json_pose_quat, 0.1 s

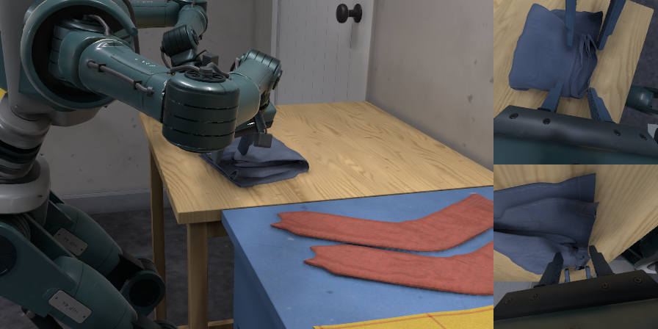R 309 -144 835, -8 54 -84, -95 -30 -10, 50. L 293 -46 834, 17 -52 -84, -98 -16 -10, 47. Base. Camera 13 -1221 1212, 28 90 -34, 96 -29 2
{"right": {"position": [0.309, -0.144, 0.835], "rotation": [0.206, -0.782, 0.554, 0.198], "gripper": 0.050}, "left": {"position": [0.293, -0.046, 0.834], "rotation": [0.145, 0.722, -0.631, 0.244], "gripper": 0.047}, "base": [0.000, 0.000, 0.000]}

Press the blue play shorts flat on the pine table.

{"right": {"position": [0.302, -0.145, 0.837], "rotation": [0.169, -0.770, 0.573, 0.224], "gripper": 0.068}, "left": {"position": [0.286, -0.047, 0.836], "rotation": [0.183, 0.733, -0.620, 0.211], "gripper": 0.068}, "base": [0.000, 0.000, -0.001]}
